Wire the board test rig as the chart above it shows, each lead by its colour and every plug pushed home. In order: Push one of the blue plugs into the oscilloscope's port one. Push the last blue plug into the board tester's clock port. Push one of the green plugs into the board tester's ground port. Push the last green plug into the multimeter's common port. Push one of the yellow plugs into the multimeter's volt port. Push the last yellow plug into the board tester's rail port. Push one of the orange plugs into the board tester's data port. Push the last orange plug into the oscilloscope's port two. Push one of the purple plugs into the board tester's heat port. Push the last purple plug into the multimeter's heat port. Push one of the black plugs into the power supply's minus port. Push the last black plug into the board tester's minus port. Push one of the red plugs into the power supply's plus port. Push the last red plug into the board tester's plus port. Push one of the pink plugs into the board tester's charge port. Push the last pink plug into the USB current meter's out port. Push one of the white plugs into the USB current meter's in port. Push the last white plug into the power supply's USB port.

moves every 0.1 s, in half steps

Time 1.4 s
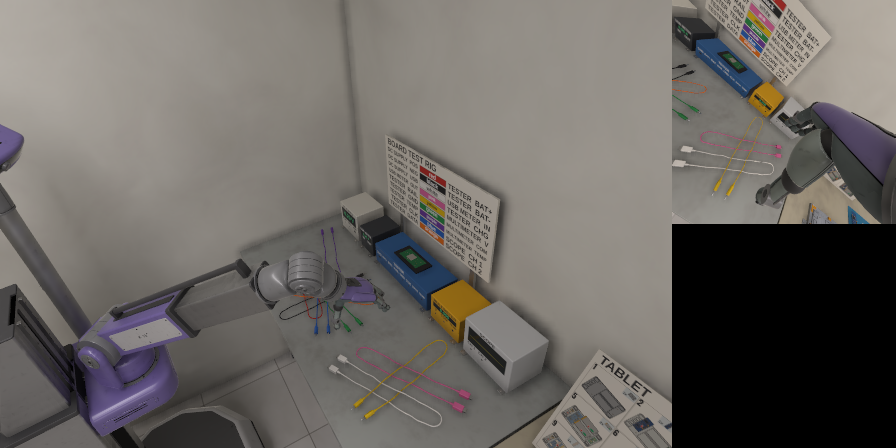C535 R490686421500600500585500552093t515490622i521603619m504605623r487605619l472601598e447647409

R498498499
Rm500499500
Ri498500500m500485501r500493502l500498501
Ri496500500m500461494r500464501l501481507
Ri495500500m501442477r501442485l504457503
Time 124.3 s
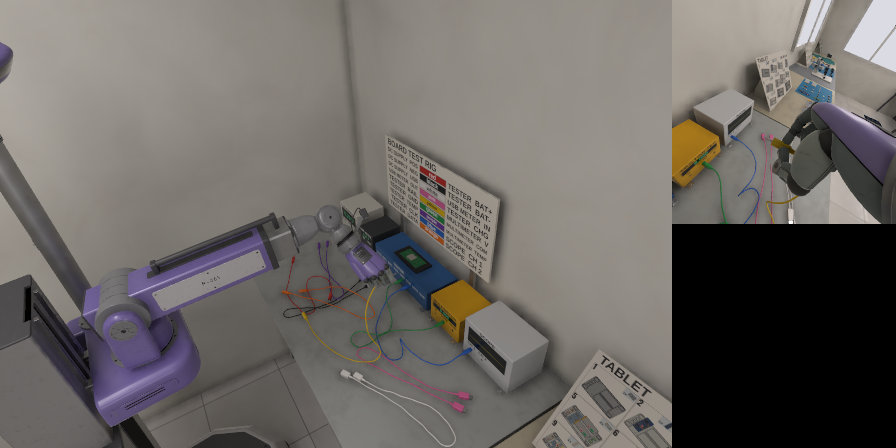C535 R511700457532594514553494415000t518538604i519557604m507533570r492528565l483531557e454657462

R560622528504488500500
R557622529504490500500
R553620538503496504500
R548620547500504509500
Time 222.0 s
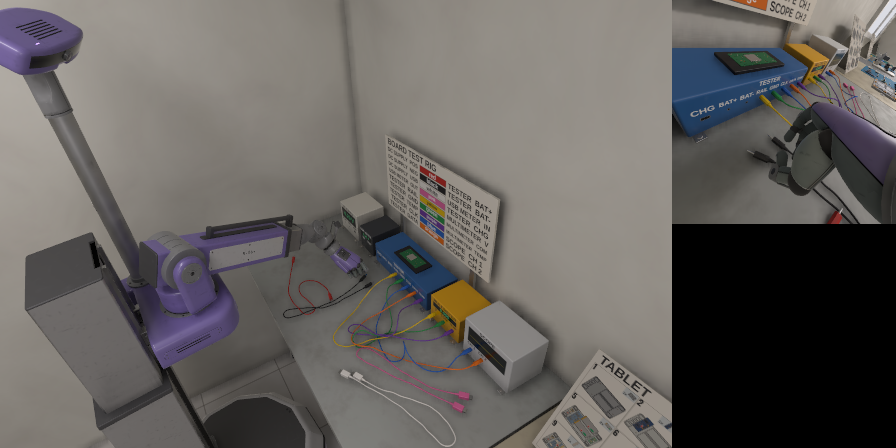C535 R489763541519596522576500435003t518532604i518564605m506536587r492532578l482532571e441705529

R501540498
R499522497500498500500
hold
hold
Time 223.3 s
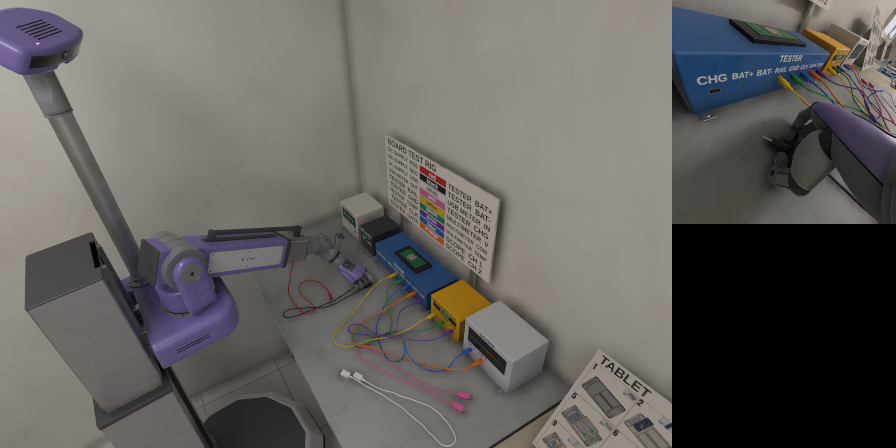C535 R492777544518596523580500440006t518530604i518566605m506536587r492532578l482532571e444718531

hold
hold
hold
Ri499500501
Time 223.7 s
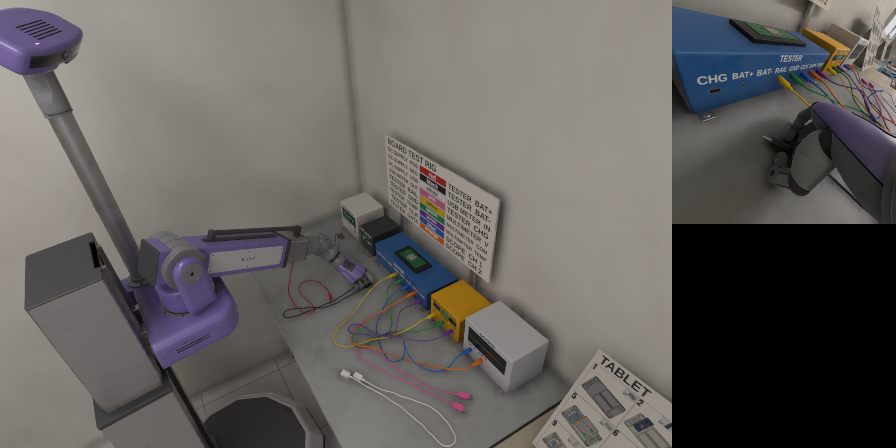C535 R492777544518596523580500440006t518530604i518566605m506536587r492532578l482532571e444718531

Rt500501500i500499500
R499500497t500505500i500496500
R499498497
Ri501496500
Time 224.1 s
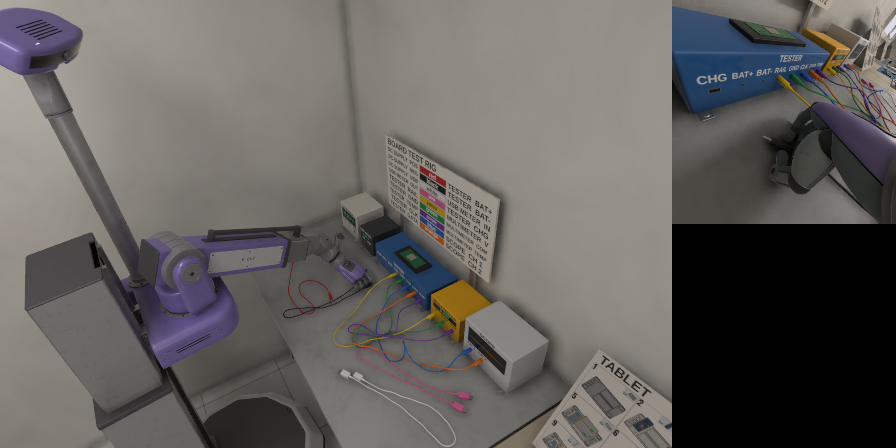C535 R492777544518596523580500440001t518534604i518563605m506536587r492532578l482532571e443718531

Ri501495499
Rt500501500i501495499
Rt500502500i500495499
Rt501504497i501495497m500499499r500499498l501500499
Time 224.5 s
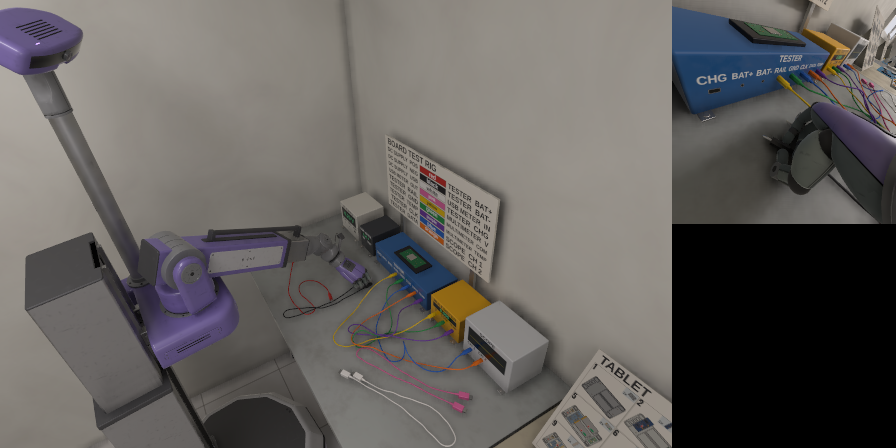C535 R492777544518596523580500440000t518535604i519559604m506536587r492532578l482532571e444718531

Rt501513492i502488492m500498496r500499496l501499497
Rt502519486i504483486l502499496
Rt502518488m500498496r500499496l502499496
Rt503521486i502483488m500498496r500499496l502500496
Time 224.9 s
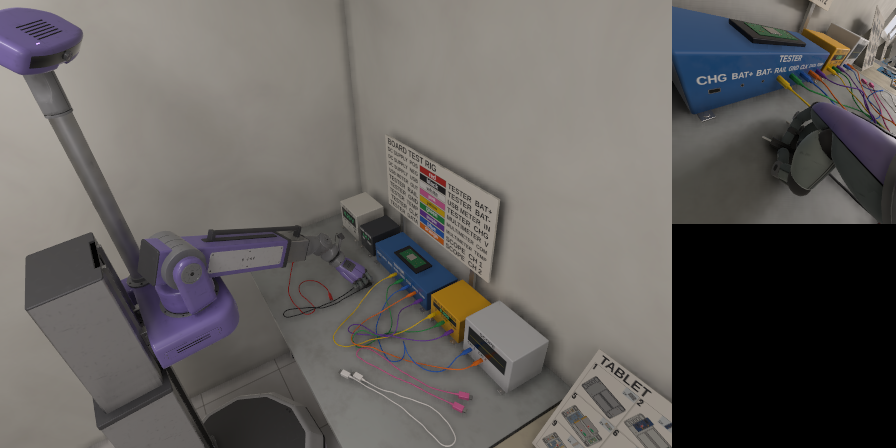C535 R492777544518596523580500440000t517536604i520556602m506534583r492531575l483531567e444718531

Rm500498496r500499496l502500496
Rt503521485m500499496r500499496l501499496
Rm500499496r500499496l501499496
Rm501499496r500499496
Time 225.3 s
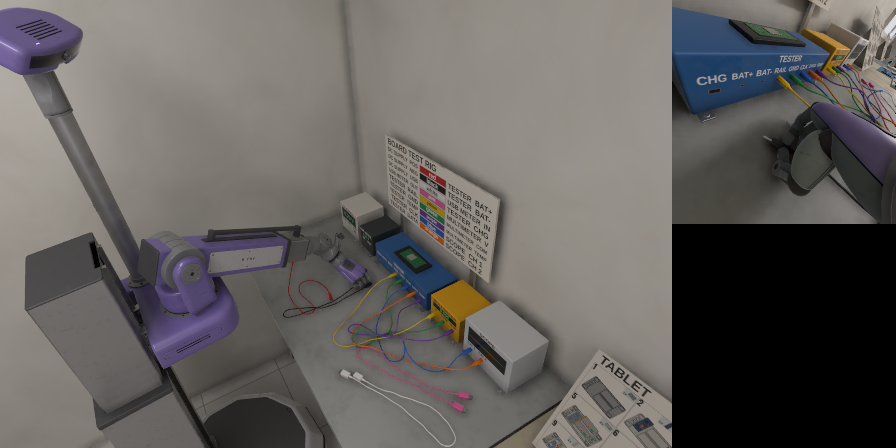C535 R492777544518596523580500440000t517537604i519556603m506533578r492529571l484530561e444718531

R500490500t503521484m501499496r500499496l500500498
R500470500m500499496r500499496l500501498
R501444498
R501420498m500500497r500500496l500501499
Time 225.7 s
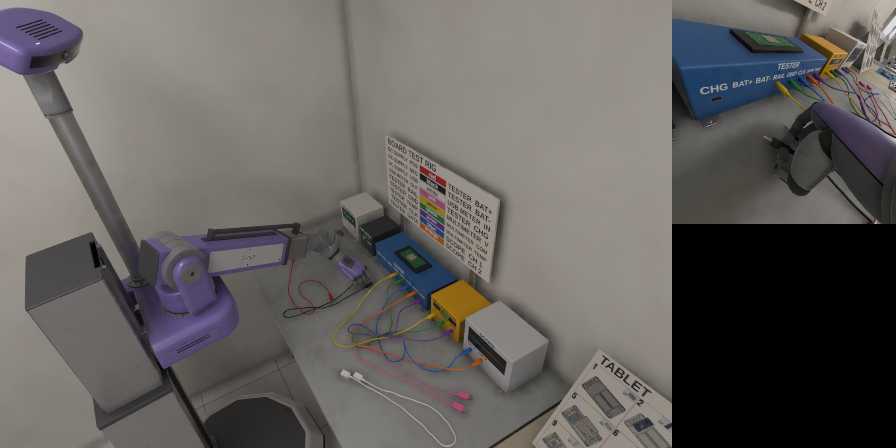C535 R492771545518596523580500440000t517537604i519556603m507531573r492528567l483530558e443713530

R494416513500502500500
R483430545500508500500
R471454579500514500500t504521483m500501498r500501498l501500500
R463478604499518502500
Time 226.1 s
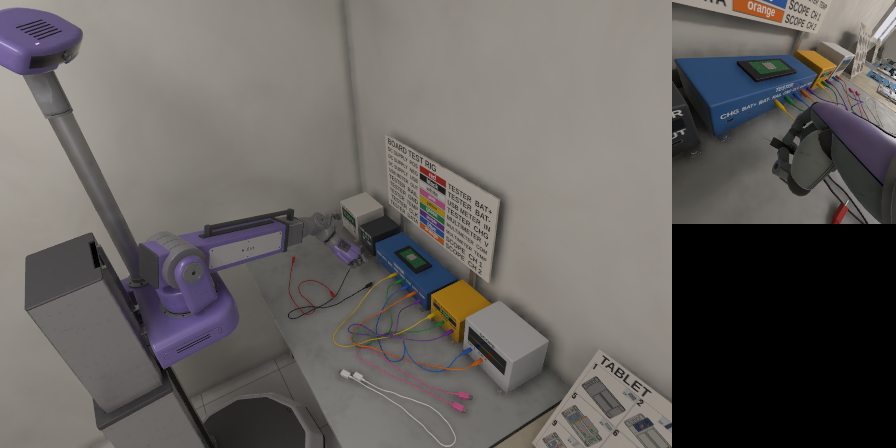C535 R489758552519596522577500436000t517537604i519556603m507532571r492528565l483531557e441702538

R460494616499520502500
R457502622499522502500
R458502620500522500500
R457502622500522500500
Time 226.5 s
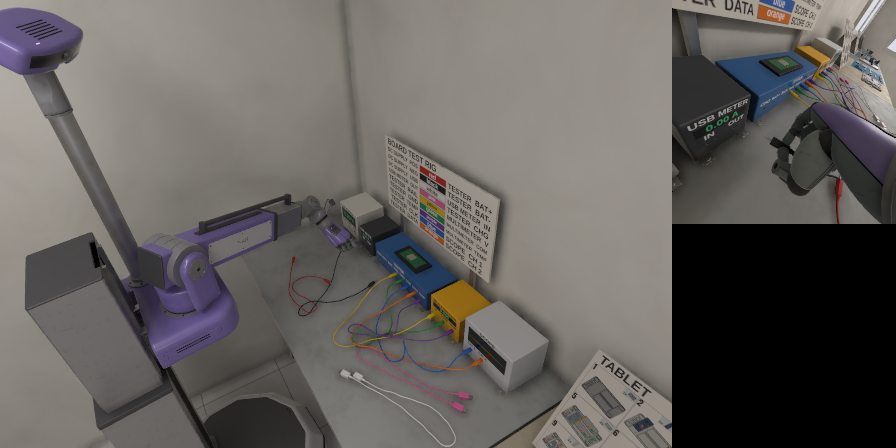C535 R481757575521596518567499426000t518538604i519556603m507533570r493529564l483531557e437703563

R456502619501520503500
R456500621501520503500
R459500618501520503500
R461502614499520502500i504483489r499500498
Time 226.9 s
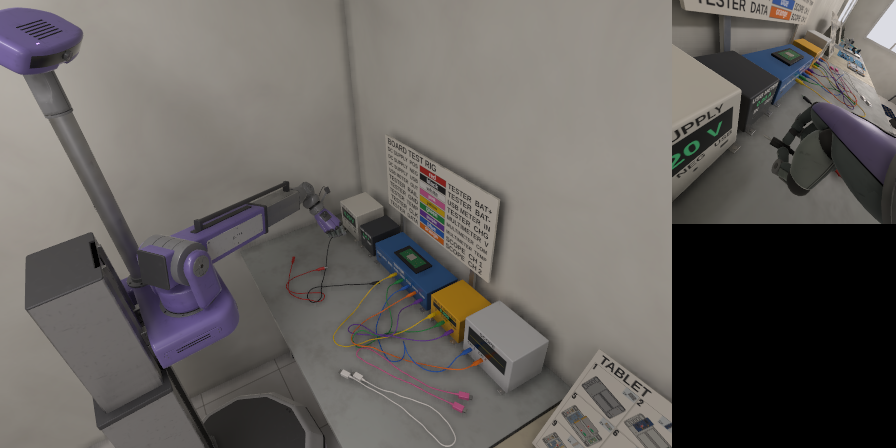C535 R473758598523596515556500417000t518538604i519556603m507533570r493529564l483531557e433704589

R472514600501518503500
R492534572
R510548540502504501500
R517548519500502500500
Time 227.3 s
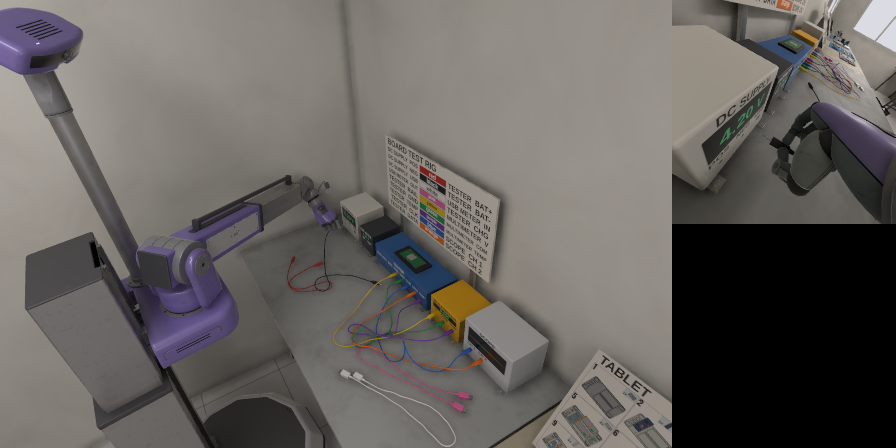C535 R470764614524596513549500413000t518538605i519556603m507533570r492529564l483531556e433709607

R516534508
hold
R503502499t503521481
R499498497
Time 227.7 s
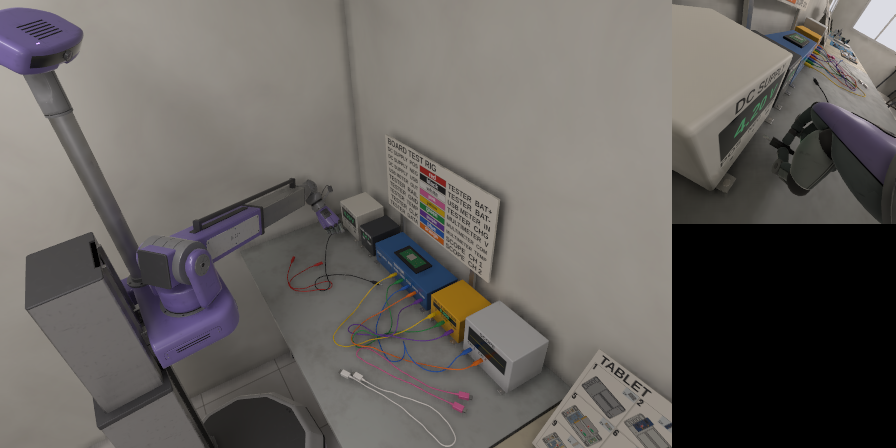C535 R472769615524596512548500412000t518538605i519556603m507533570r492529564l483531556e435714609

hold
hold
hold
R507498503501500498500
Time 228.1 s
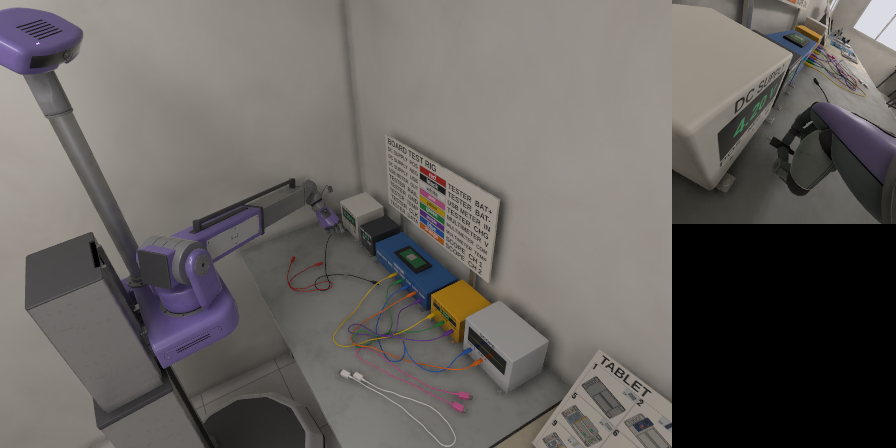C535 R472769615524596513548500412000t518538605i519556604m507533570r492529564l483531556e435714609

R514500507502500496500
R518500509
R516500508
R515498505
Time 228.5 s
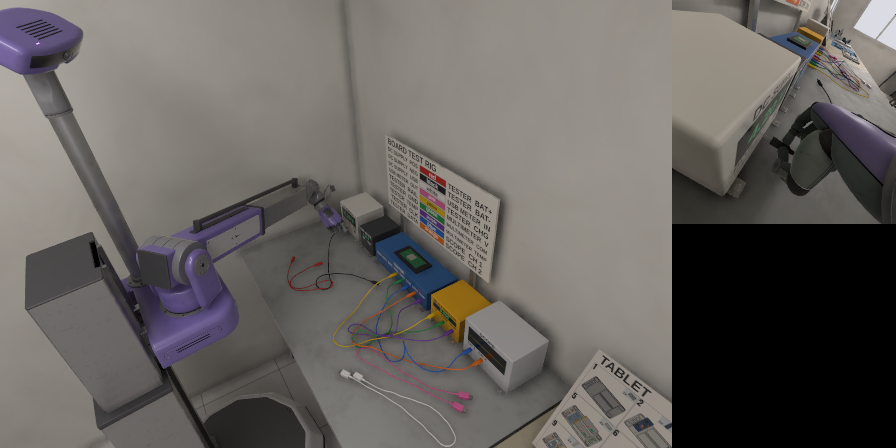C535 R476769617525596513548499412000t518538605i519556604m507533570r492529564l483531556e437715610

R512498503
hold
hold
hold
R504498500501502498500
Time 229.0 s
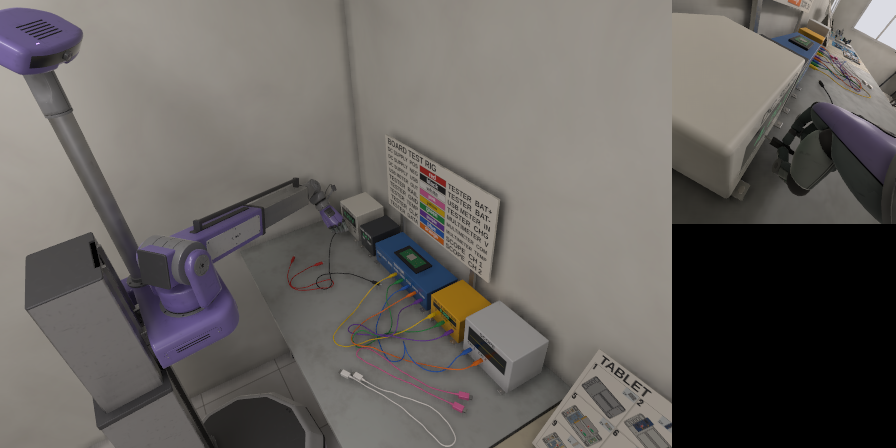C535 R477769617525596513548499412000t518538605i519556604m507533570r492529564l483531556e438715611

R508498502501504498500
R512498503500506500500
R513498504502508501500
R513498504502508501500
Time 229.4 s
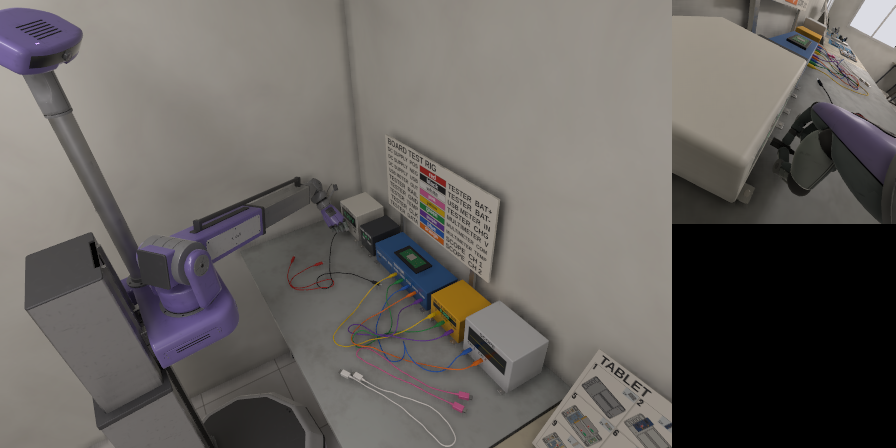C535 R478769618526596513544500410000t517538605i519557604m507533570r492529564l483531556e440715613

R515498505500508500500
R517498506500508500500
R519500507500508500500
R519500507
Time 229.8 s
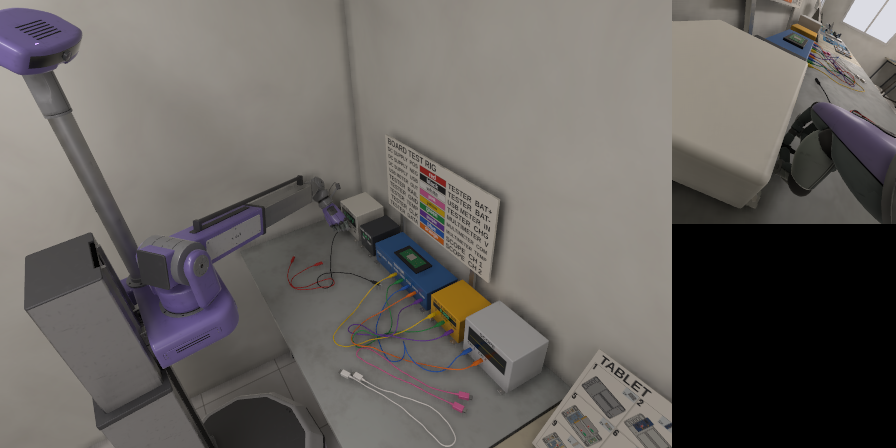C535 R480769619527596511540500408000t516538604i519557604m507533570r492529564l483531556e442715615

hold
Rt505519485i505481484
hold
hold
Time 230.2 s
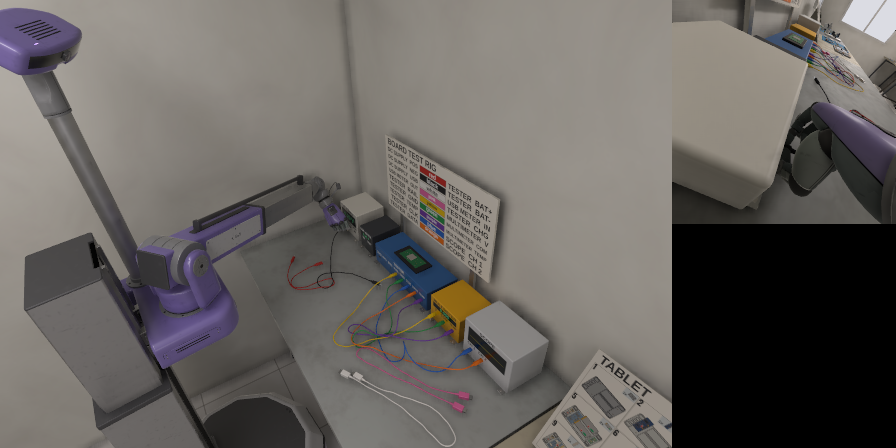C535 R480769619527596511539500408000t515538604i519557604m507533570r492529564l483531556e443715615

R508502502t503510493i503489493r500500499l500500501
R504502500t501500500i500500501r500500499l499500500
R501502498t500499500i500501500r499500500l501500500
R499502497r499500500l501500500
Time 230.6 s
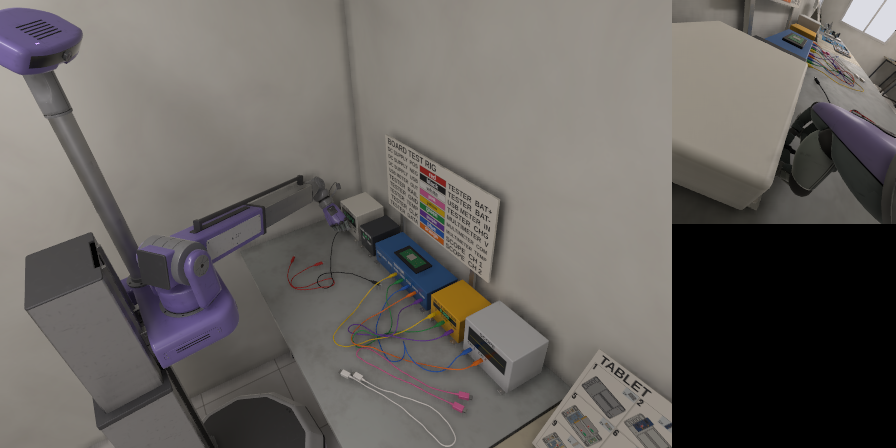C535 R480769619527596511539500408000t515537605i519559604m507533570r492529564l483531556e443715615

R499502497t500499500i500501500r500501500l501500500
Rr501500500
Rt500495501i499505502m500500501l500500501
Rt502491499i499508501m500502505r499501504l500500506
Ri498509501m499502510r499501506l500499507
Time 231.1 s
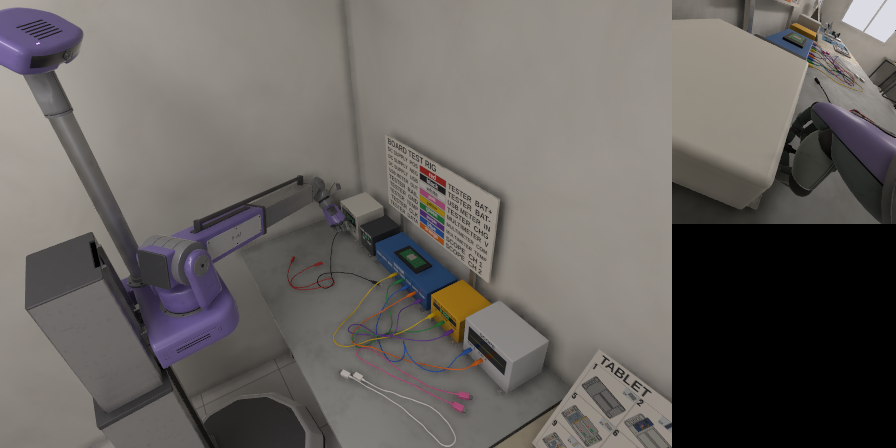C535 R480769619527596511539500408001t515532605i518563605m507533571r492529566l483531558e443715615

Rt502497499i499503500l500501507
Rt501501500r500500506
R498496495i500498500m500501503r500500505l500501503
Rm500501503r500500504l500501502
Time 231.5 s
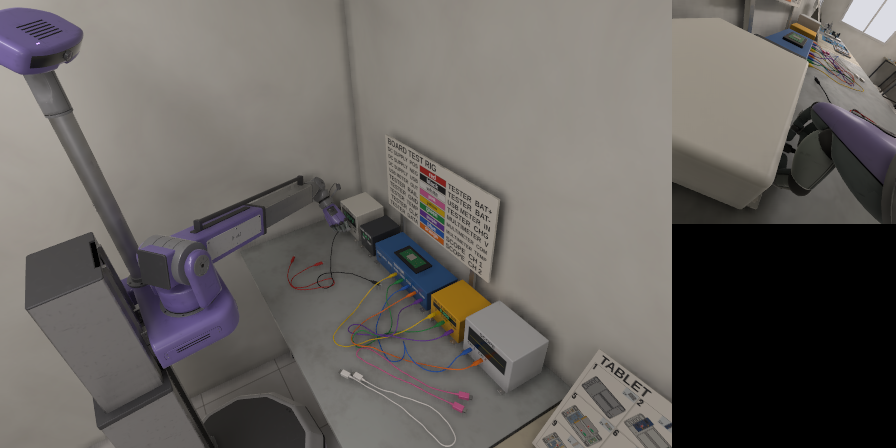C535 R480769619527596511540500408006t517529604i518567605m506534580r492530574l482531564e442715615

R499496497m500501503r499502504l500501506
Rm500501503
Rm500501503r500501502
Rm500501503
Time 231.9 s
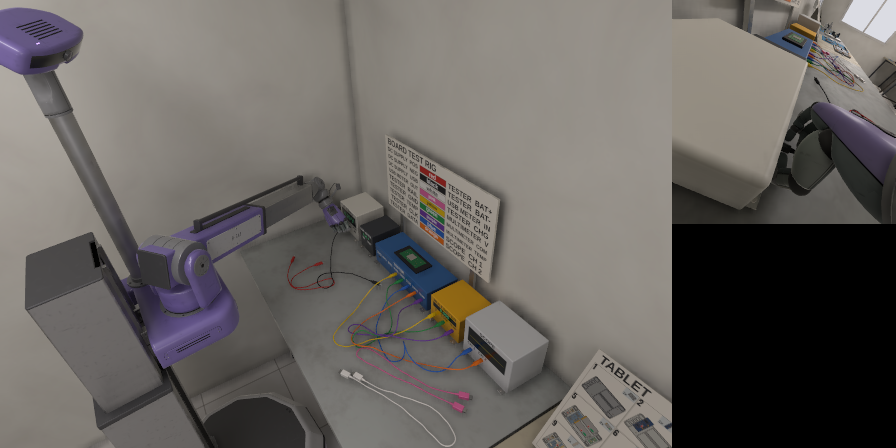C535 R479769619527596511540500408006t517530604i518566605m506536584r491531579l482532570e442715615

R497484496
R494462495m500501502
R494446480500506500500
R499444455500512500500
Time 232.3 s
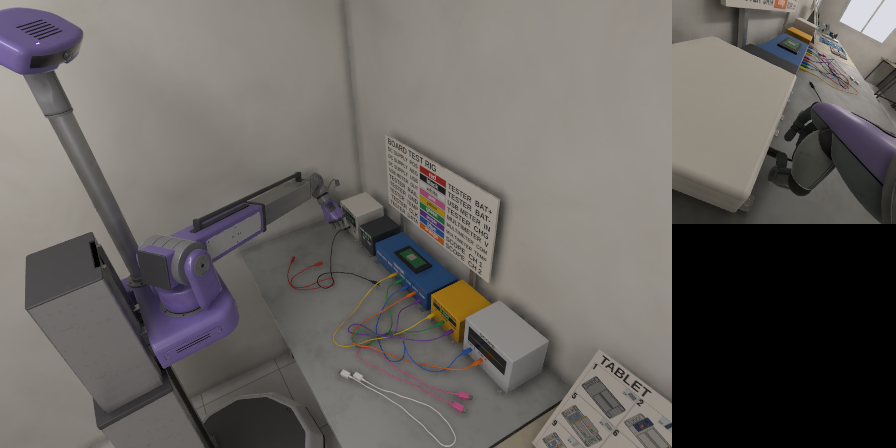C535 R479762617527596511537500407006t517530604i518566605m507536586r492531579l482532570e442710614

R512456424500520500500
R522476393500528500500
R531492375500534500500
R535498371500538500500
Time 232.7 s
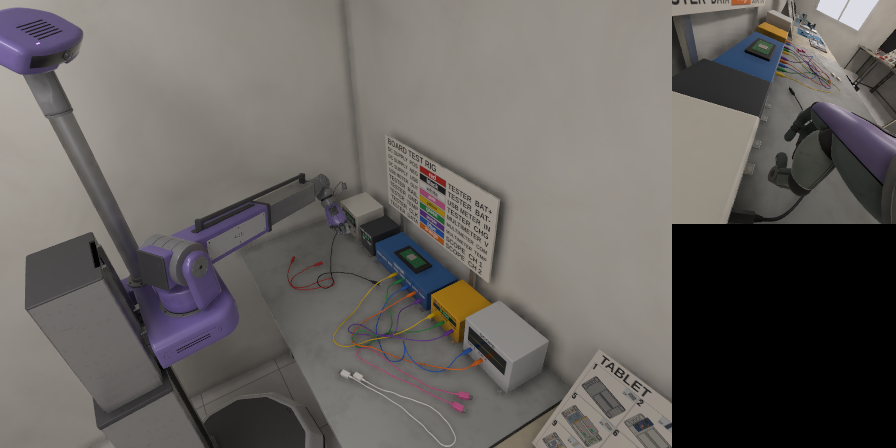C535 R483758596529596506520500402006t517530604i518566605m507537586r492531579l482532570e447705600

R538498370500538500500
R538498370500538500500
R539498368498538499500
R539498368498538499500
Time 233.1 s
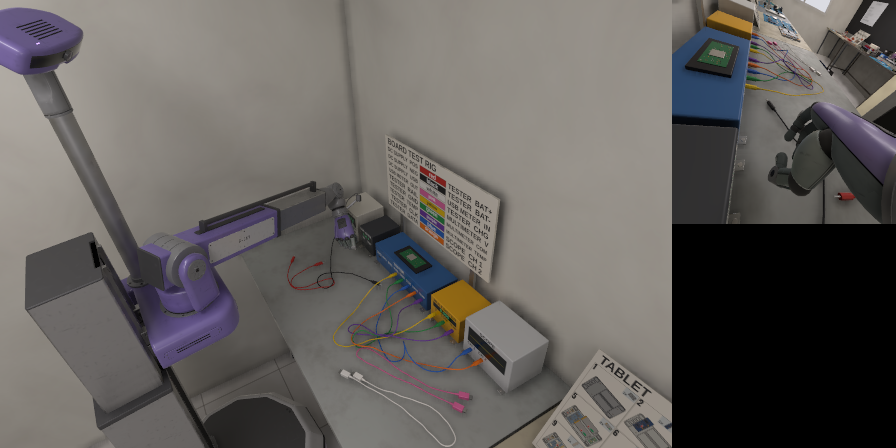C535 R491758571529596499494501400006t517530604i518566605m507537586r492531579l482532570e459704582

R538498370498538499500
R537498371500536500500
R531506384499534502500
R526520404500528500500
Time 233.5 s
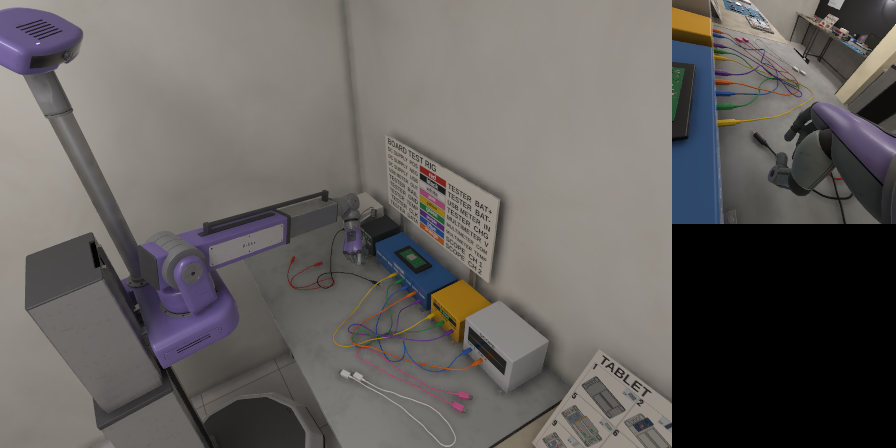C535 R497759547528596492471501404006t517530604i518566605m507537586r492531579l482532570e470704563

R519534433498518499500
R510544465498508499500
R503536490
R498520499
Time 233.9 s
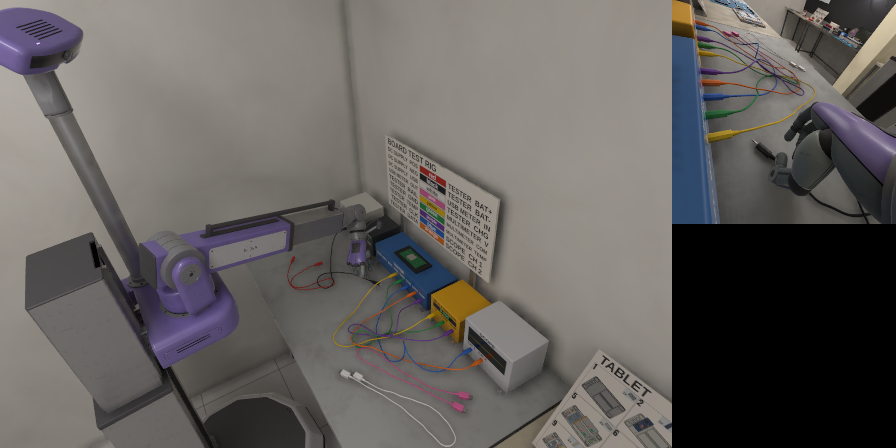C535 R499766541528596490466500406006t517530604i518566605m507537586r492531579l482532570e475711556

hold
hold
hold
R508510493500502500500
R515520487500504500500
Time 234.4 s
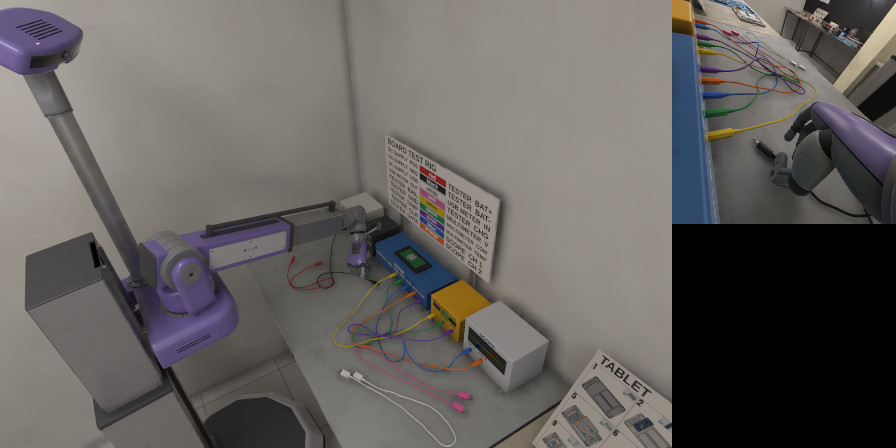C535 R500768540528596490465500406006t517530604i518566605m507537586r492531579l482532570e475712556

R521530484500504500500
R519530484502504501500
R512530488
R506526492
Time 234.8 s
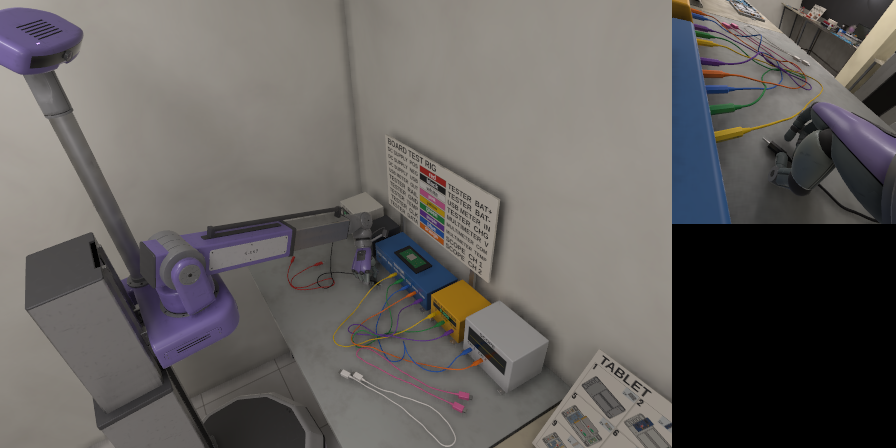C535 R503774538527596489463500407006t517530604i518566605m507537586r492531579l482532570e479717555

R502520496
R501514498
R498508499
hold
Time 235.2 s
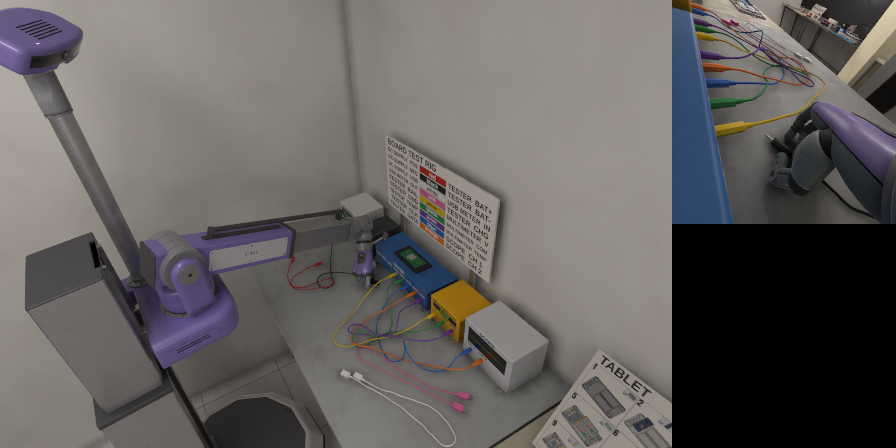C535 R503777538527596489463500407006t517530604i518566605m507537586r492531579l482532570e480720554

hold
hold
hold
R501498498t500503500i500497500
Rt500505500i501495500
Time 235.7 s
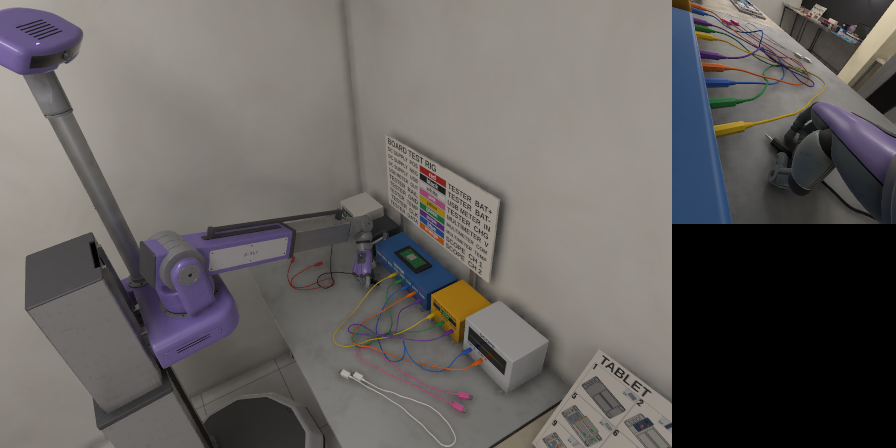C535 R503777538527596489463500407006t517530604i518565605m507537586r492531579l482532570e479720554

Ri501495499
Ri501495499
Rt500502500i500495499
Rt500498500i500499500
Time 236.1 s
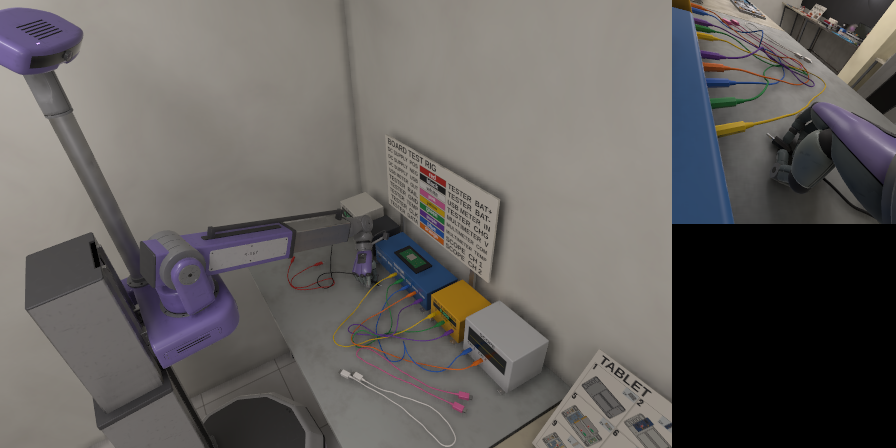C535 R503777538527596490463500407000t517534604i519559604m507537586r492531579l482532570e480720554

Rt501505496i501493496m500499498r500499497l500500499
Rt502514491i503487490m500498496r500499496l501499497
Rt503520487i504483486m500498496r500499496l501499496
Rt502518489i503485489m500498496r500499496l502499496
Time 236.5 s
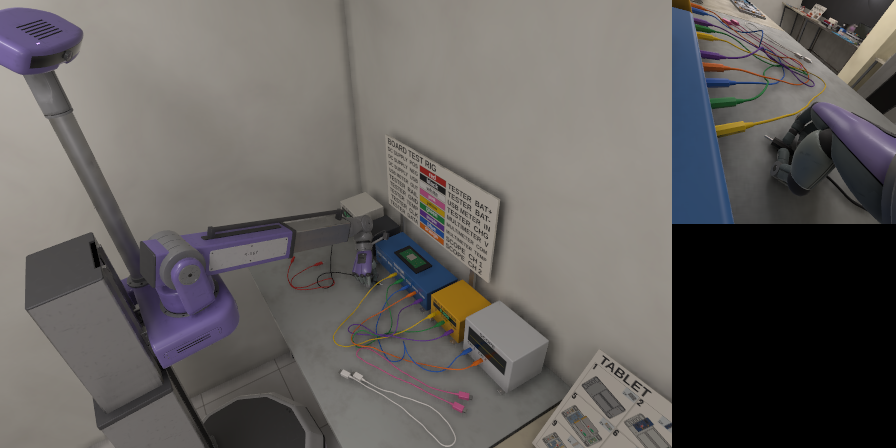C535 R503777538527596490463500407000t518536603i520556601m507535583r492530576l483531567e480720554

Rt503521487i504484489m500498496r500499496l502500496
Rm500499496r500499496l501500496
Rt503520486m500499496r500499496l501499496
Rt503520485i504483488m500499496r500499496l500499496
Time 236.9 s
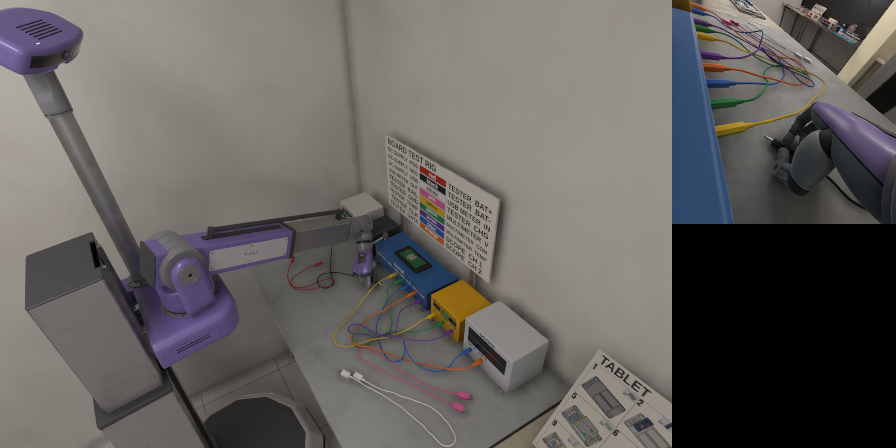C535 R503776538527596490463500407000t517537604i519556602m507533578r492529571l484531562e480720554

R496488500m500499496r500499496
R490468502m500499496r500499496l500500498
R484444506m500499496r500499496
R479426508
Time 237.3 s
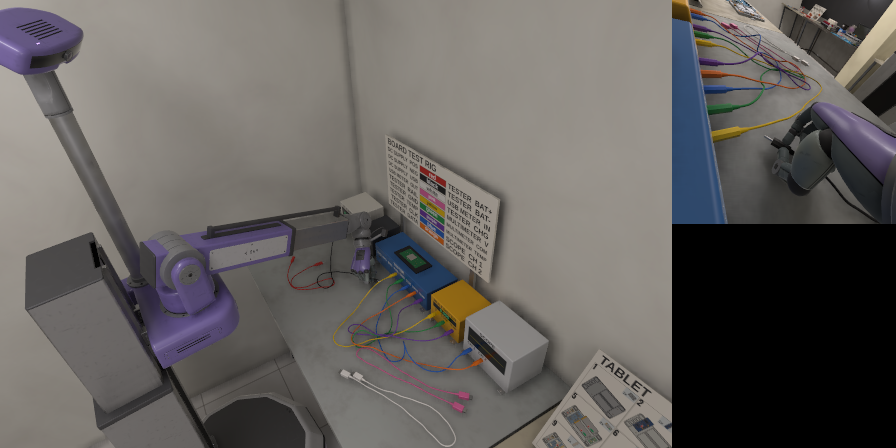C535 R502771539527596490463500407000t517537604i519556603m507532574r492528567l483530558e478716555

R479420508500492500500m500500497r500500497l500501499
R484428506500476500500
R495448502499456502500
R505474498499442502500
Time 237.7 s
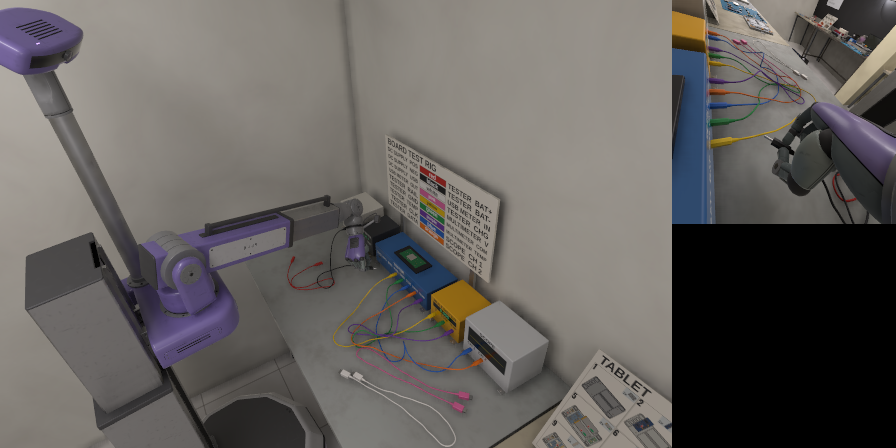C535 R499758540528596494477500403000t517537604i519556603m507532571r492528565l483531557e471704554

R513494495499434502500t503520484m500500499r500501498
R516504494500430500500
R517504497500430500500
R517504497500432500500
